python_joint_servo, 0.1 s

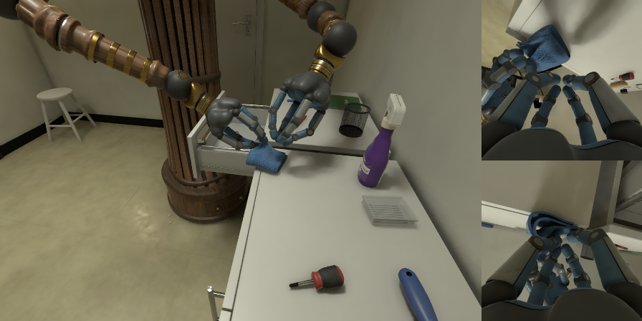R joints 56 80 -126 110 -4 -17 20, 713 -121 852, 59 58 -56, -40 81 43, 4, tips 0 -12 180, 27 0 179, 1 11 179, -15 2 181. L joints 21 64 -80 72 89 -60 -90, 796 -112 905, 5 -64 -77, 66 60 -45, 13, tips 0 16 179, 17 1 179, 0 -16 179, -16 0 179. Torso joints 353. Camera 1188 -504 1223, -67 45 -59, 56 83 -1
right.servo_j([0.978, 1.394, -2.203, 1.918, -0.073, -0.295, 0.354])
right.gripper.move(0.004)
right.move_thumb(0.000, -0.012, 0.180)
right.move_index(0.027, 0.000, 0.179)
right.move_middle(0.001, 0.011, 0.179)
right.move_ring(-0.015, 0.002, 0.181)
left.servo_j([0.375, 1.116, -1.398, 1.255, 1.550, -1.042, -1.566])
left.gripper.move(0.013)
left.move_thumb(0.000, 0.016, 0.179)
left.move_index(0.017, 0.001, 0.179)
left.move_middle(0.000, -0.016, 0.179)
left.move_ring(-0.016, 0.000, 0.179)
torso.move(0.353)

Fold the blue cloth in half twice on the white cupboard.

right.servo_j([0.957, 1.419, -2.209, 1.920, -0.058, -0.304, 0.355])
right.gripper.move(0.000)
right.move_thumb(0.000, -0.010, 0.179)
right.move_middle(0.000, 0.011, 0.180)
right.move_ring(-0.010, 0.000, 0.179)
left.servo_j([0.375, 1.117, -1.398, 1.256, 1.549, -1.042, -1.564])
left.gripper.move(0.014)
left.move_ring(-0.017, 0.000, 0.179)
